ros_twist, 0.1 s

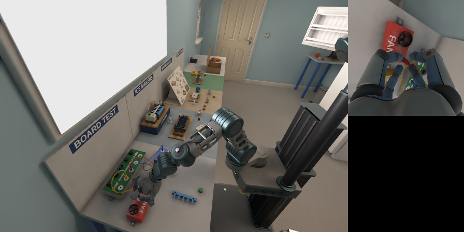R 677 323 92, 51 4 -86, 72 -56 40, 28, tips 0 -23 158, 25 0 158, 0 24 158, -25 0 157. Base. Camera 482 713 824, 8 -82 -57, -99 -11 2

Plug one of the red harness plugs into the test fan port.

twist: {linear: {x: 0.000, y: 0.000, z: 0.000}, angular: {x: -0.02, y: 0.04, z: 0.01}}
gripper: {position: 0.017}
thumb: {thumb_x: 0.000, thumb_y: 0.016, thumb_z: 0.000}
index: {index_x: -0.011, index_y: 0.000, index_z: 0.000}
middle: {middle_x: 0.000, middle_y: -0.012, middle_z: 0.000}
ring: {ring_x: 0.012, ring_y: 0.000, ring_z: 0.000}
cmd_vel: {linear: {x: 0.000, y: 0.000}, angular: {z: 0.00}}
